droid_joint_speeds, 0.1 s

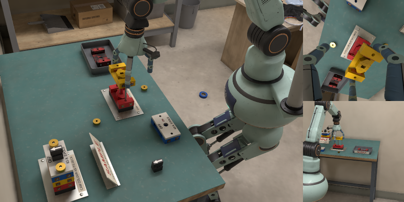R joints -18 18 93 -3 57 -1, 478 155 131, 5 2 -100, 94 34 5, 120, tips 0 -73 147, 57 29 148, -59 30 148. Torso joints 215. Camera 505 1014 796, -9 -73 -68, -100 5 9

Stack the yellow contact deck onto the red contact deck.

[0.00, 0.04, 0.04, 0.00, -0.08, 0.00, 0.26, 0.000, 0.000, 0.000, 0.000, 0.000, 0.000, 0.000, 0.000, 0.000, 0.000]
